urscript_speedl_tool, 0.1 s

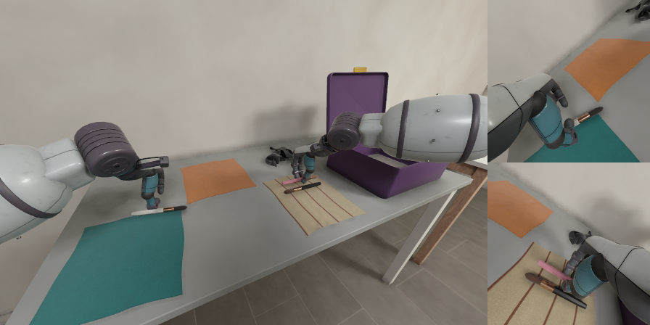R 227 372 586, -1 100 2, -35 -2 94, 12, tips 21 41 153, 30 73 155, 5 73 155. L -269 359 437, 0 100 1, 20 1 -98, 18, tips 24 -31 133, 26 -84 135, 8 -54 93. Base. Head -16 28. Camera 1213, 0 47 88, 100 0 0

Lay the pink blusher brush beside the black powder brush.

speedl(in_tool([0.016, -0.018, 0.004, 0.00, 0.00, 0.00]), a=5) # right
rq_move(255) # right
set_thumb([0.000, 0.000, 0.000]) # right
set_index([0.000, 0.000, 0.000]) # right
set_middle([0.000, 0.000, 0.000]) # right
speedl(in_tool([0.000, 0.000, 0.000, 0.00, 0.00, 0.00]), a=5) # left
rq_move(218) # left
set_thumb([0.000, 0.000, 0.000]) # left
set_index([0.000, 0.000, 0.000]) # left
set_middle([0.000, 0.000, 0.000]) # left
set_base([0.000, 0.000, 0.00])
set_head([0.00, 0.00])
